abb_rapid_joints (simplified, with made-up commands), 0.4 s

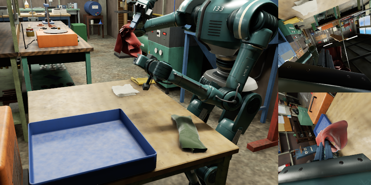R joints 67 38 -41 130 59 -93 108, 453 -87 375, 64 41 -65, -30 -65 -70, 6. L joints 19 3 -15 100 86 -73 87, 446 -45 233, 7 -100 -6, 84 3 54, 2. Torso joints 435. Base. Camera 873 958 518, -37 -85 -37, -92 40 2
T_ROB_R: MoveAbsJ [67.2,37.5,-41.3,130.4,59.4,-93.0,108.1], v10, fine, tool0;
T_ROB_R: g_MoveTo 5.7;
T_ROB_L: MoveAbsJ [18.8,3.4,-15.2,100.5,85.7,-72.6,87.3], v10, fine, tool0;
T_ROB_L: g_MoveTo 2.0;
Set_torso [435.1];
Set_base [0.0,0.0,0.0];

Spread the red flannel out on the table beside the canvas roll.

T_ROB_R: MoveAbsJ [65.5,41.5,-40.2,131.4,60.9,-90.6,106.6], v50, fine, tool0;
T_ROB_R: g_MoveTo 5.3;
T_ROB_L: MoveAbsJ [22.2,7.9,-14.2,104.5,87.5,-76.2,68.6], v100, fine, tool0;
T_ROB_L: g_MoveTo 3.0;
Set_base [0.2,0.0,0.0];
